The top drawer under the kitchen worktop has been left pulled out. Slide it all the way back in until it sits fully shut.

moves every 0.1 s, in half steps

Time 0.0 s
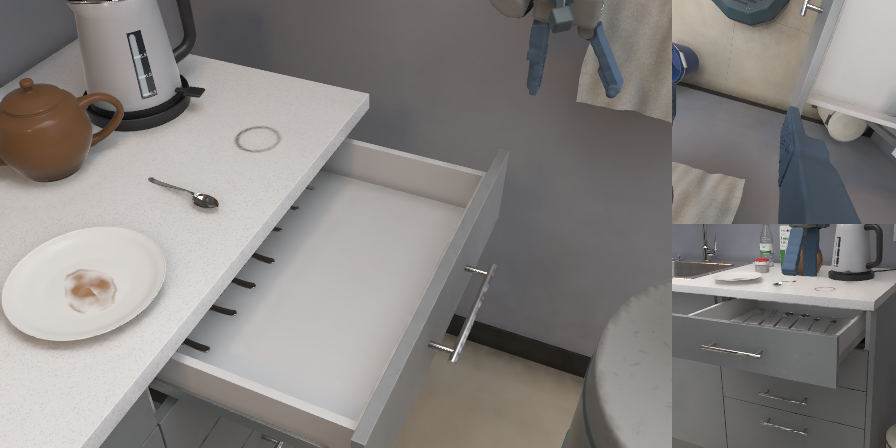C541 R570635478500600500409500541090e591512407

R500498497500500500460
R499506489500500500460
R500520476501500501460
R500540459504500501460
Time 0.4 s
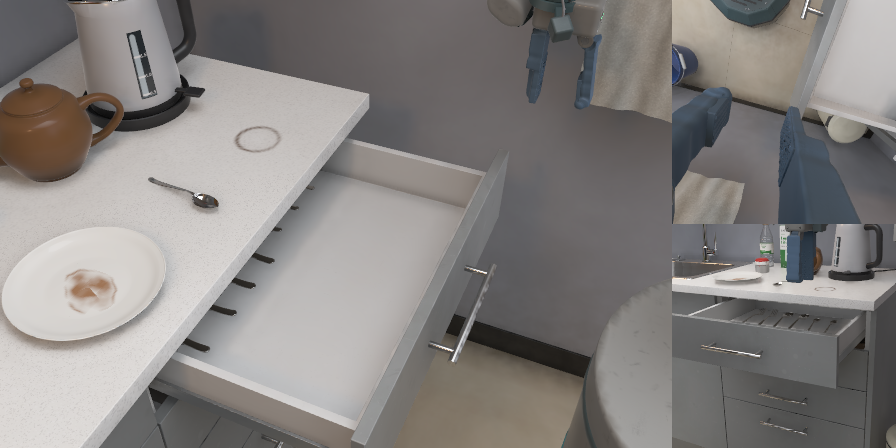C541 R570638476500600500409500541050e591512407

R499556445504500501460
R498568434504500501460
R501576428504500501460
R502580426506502503479
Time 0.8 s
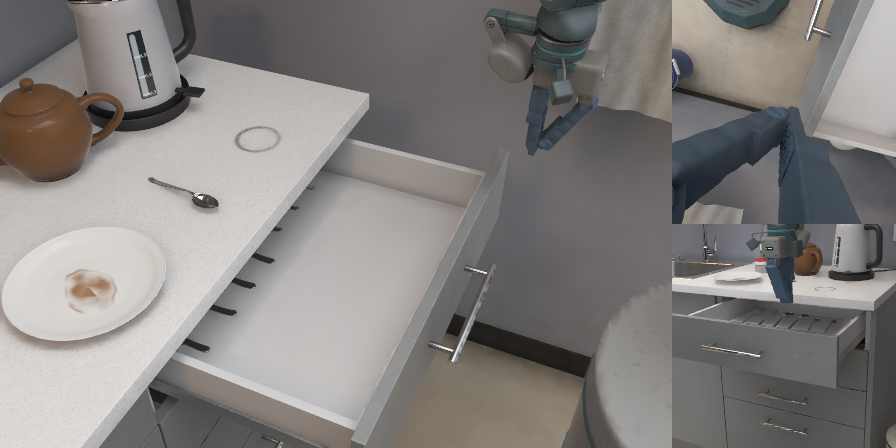C541 R569653463499600504409498541000e589512407

R501580425
R501580425503500503500
R498580425503500503500
R495582425506500503500
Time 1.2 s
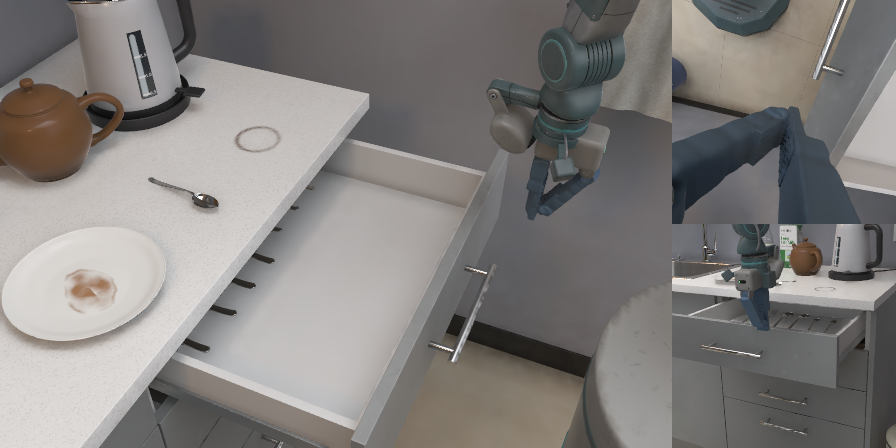C541 R569671448497600506409495542000e584517412

R491582427
R484582429503500503500
R477580433503500503500
R469574442503500503500
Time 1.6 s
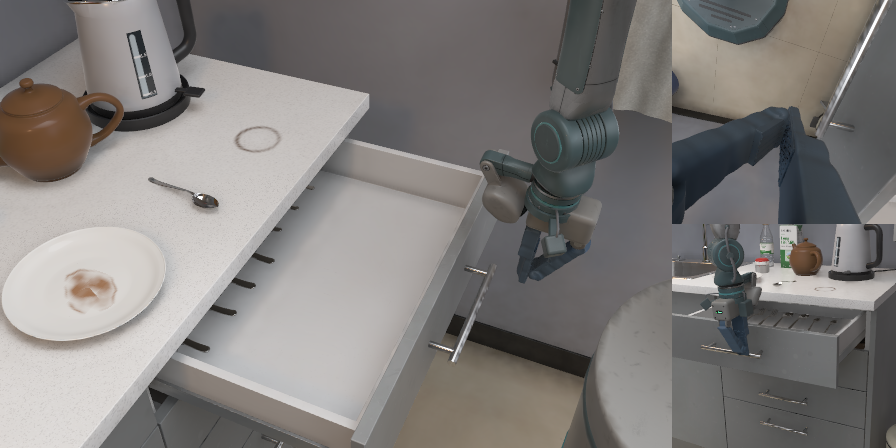C541 R565689434496600509409493541000e573528422

R458562454
R455546470499500504500
R454530482
R462516495
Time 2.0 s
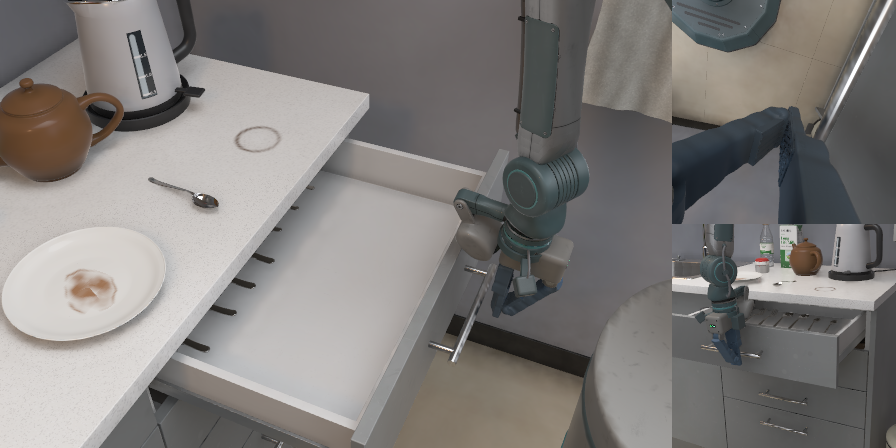C541 R555698429494599509409491541000e560539424

R470506500
R483500504
hold
hold
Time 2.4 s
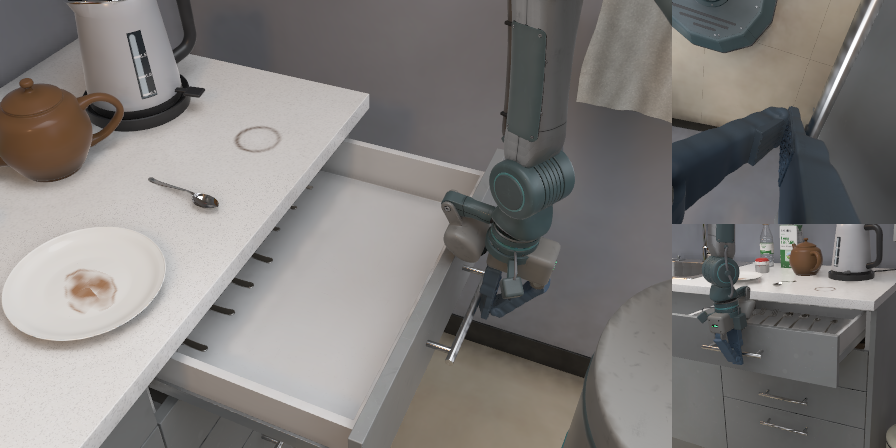C541 R553699429494599508409491541000e557540423

hold
R486498506501500501500
R472498513503500503500
R453498522506500508500
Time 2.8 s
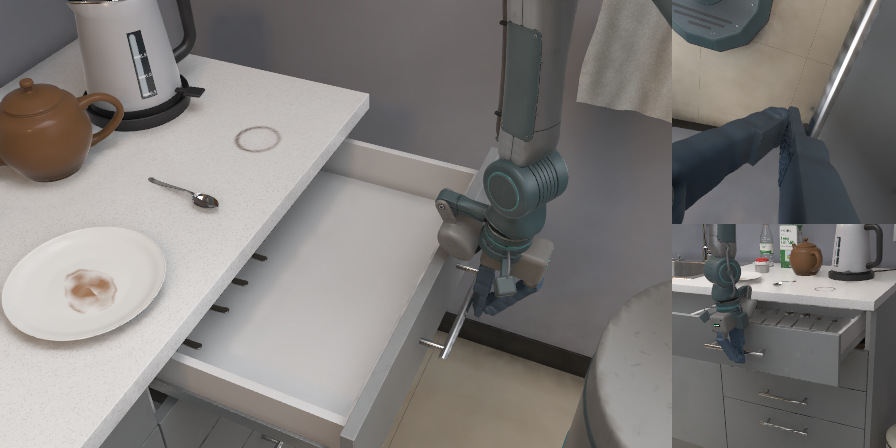C541 R550699430493599509410490541000e556540423

R439498528510500512500
R422496535514500518500
R410494540515500522500
R400494544515500528500
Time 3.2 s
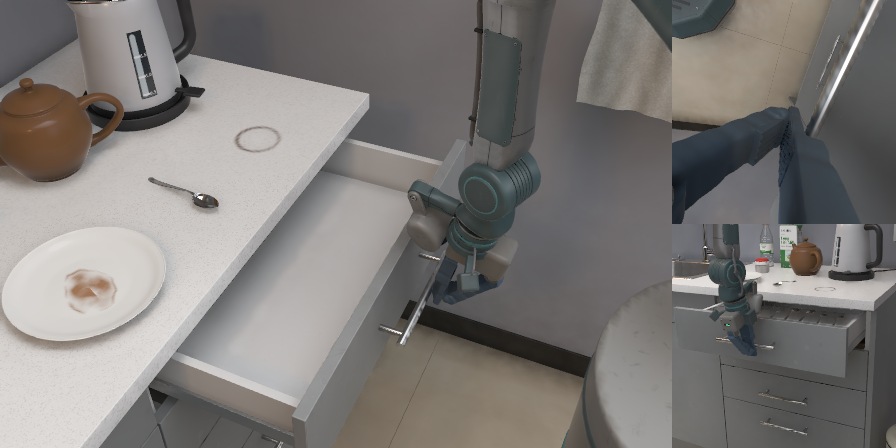C541 R533699438480596518412474540000e552542421

R399496546514500532500
R399496546513500533500
R400498544511498532500
R399496543510498534500
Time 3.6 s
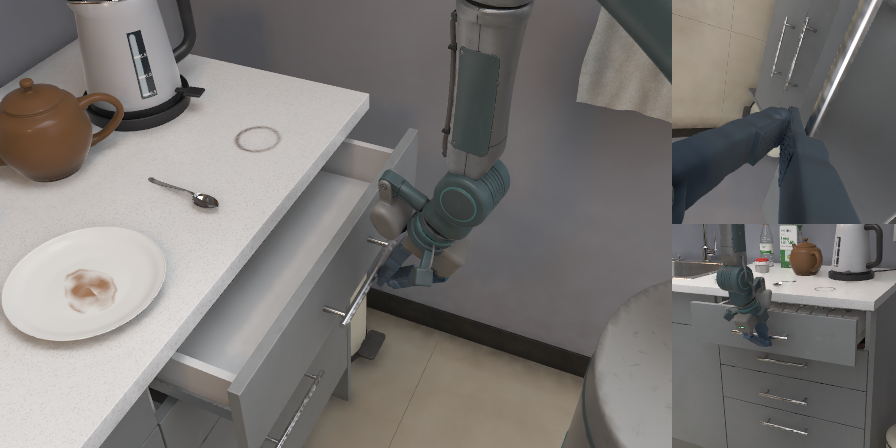C541 R513699448459587526420452536000e547548422

R400496541509496532500
R407494540507496531500
R414494535507496528500
R425494532504496522500
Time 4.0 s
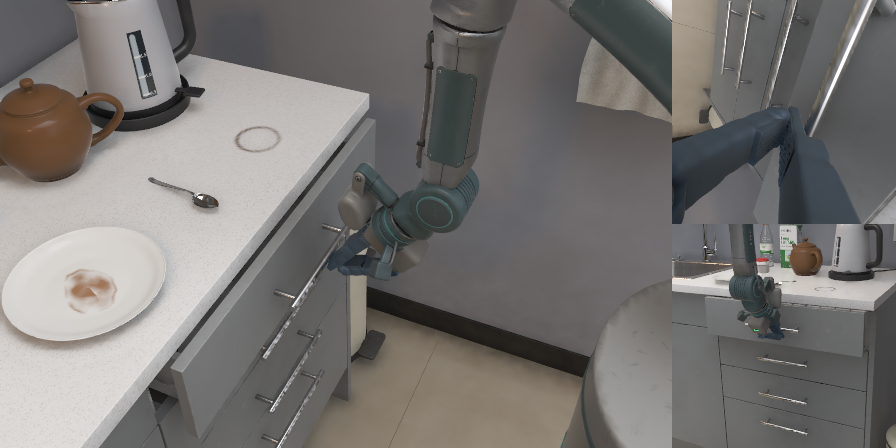C541 R494699456441576529431435531000e544556425

R435494527504496517500
R449494521503498511500
R461494516502500507500
R471494511
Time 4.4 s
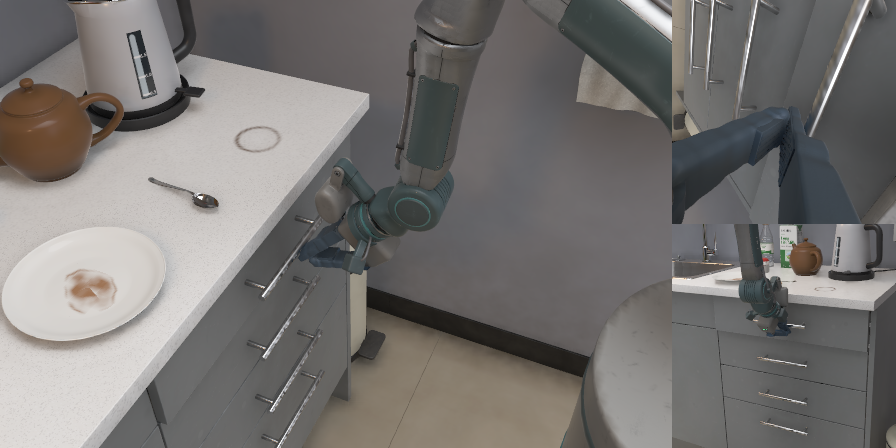C541 R483698461436571529436429530000e541561425

R482494508501500501500
R494500500
hold
hold
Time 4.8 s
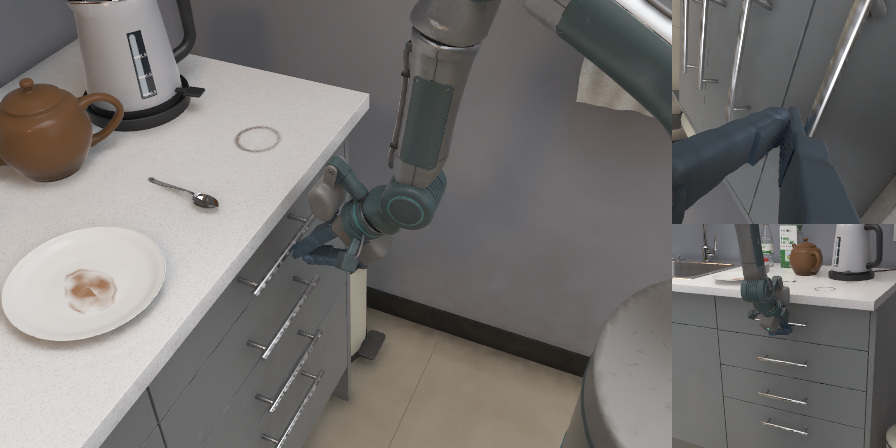C541 R482699461436571530436429529000e540561425

hold
R501496499
hold
R503494497
R501494496
hold
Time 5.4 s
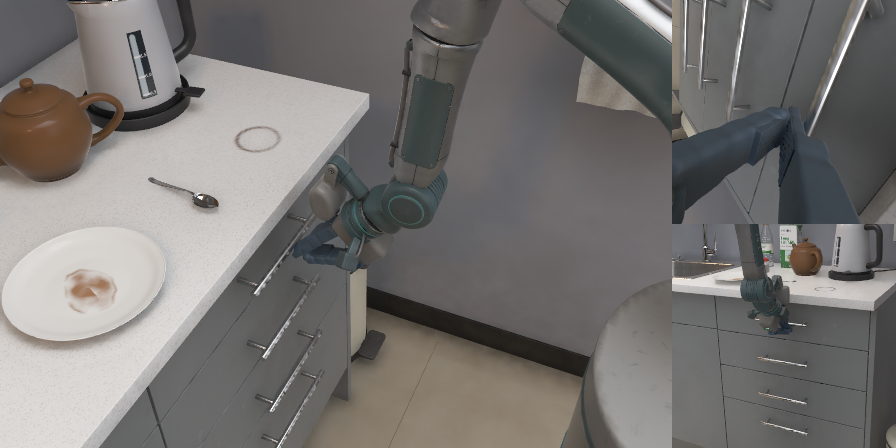C541 R482698461436571530436429529000e541561425

hold
hold
R521496489500500500540
R542492481500502500540
R568484470499506501540
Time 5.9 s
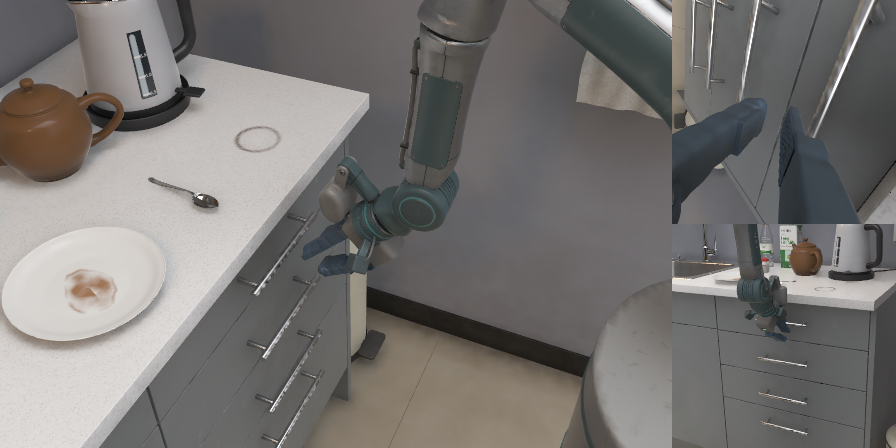C541 R487697459436571530436429530032e542560425

R580476462499506501540
R587462461500506500540
R587454461500506500536
R578450465500506500500
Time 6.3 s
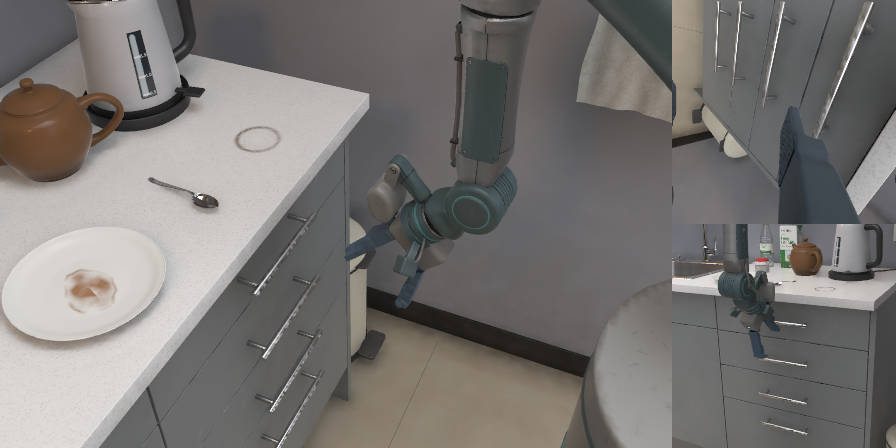C541 R505690451437570533438429533090e548551426

R565452470500504500500
R547460478501502499500
R530472484501502499500
R517486491
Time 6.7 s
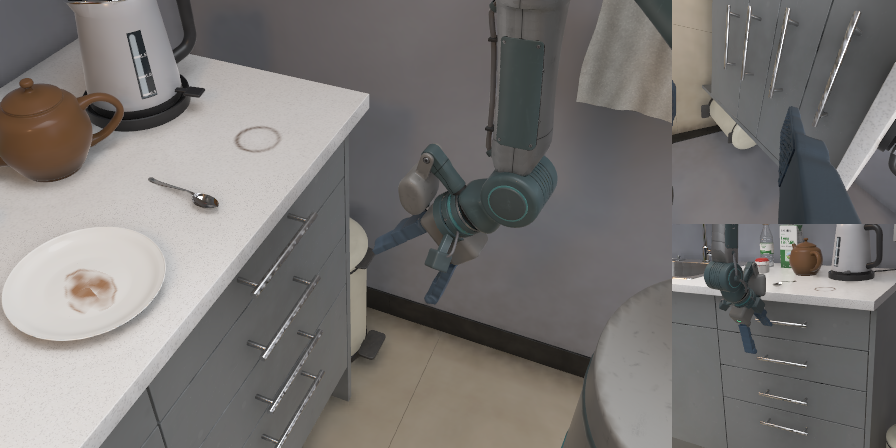C541 R513683447438571534438429534090e554543424

hold
hold
hold
R500496497
hold
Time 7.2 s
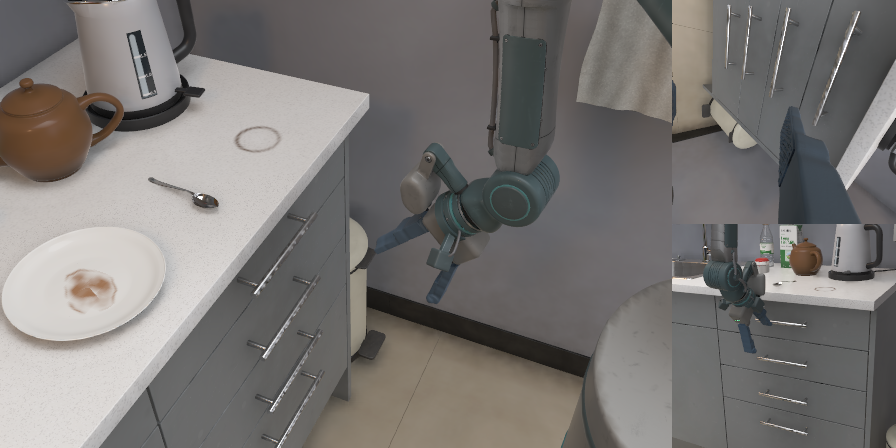C541 R514683447438571534438429534090e555543424

hold
hold
hold
hold
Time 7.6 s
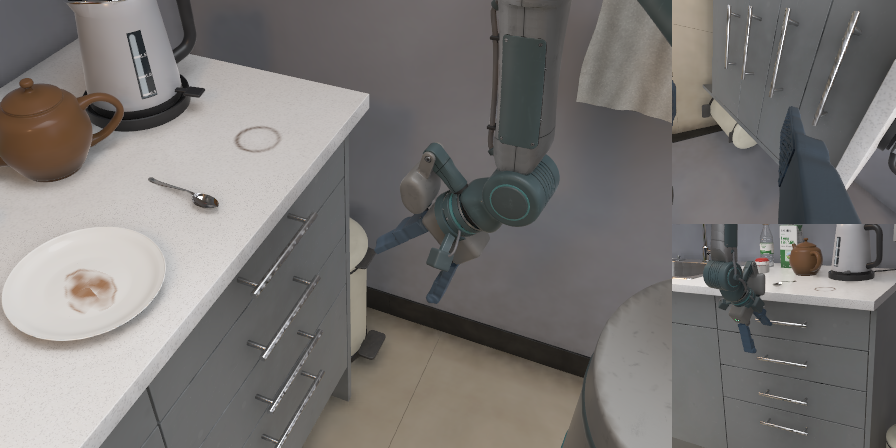C541 R514683447438571534438429534090e555543424

hold
hold
hold
hold
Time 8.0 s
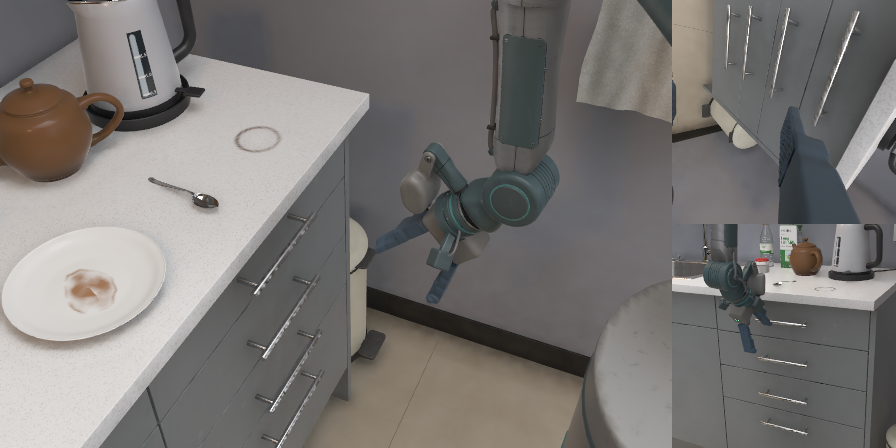C541 R514683447438571534438429534090e555543424

done
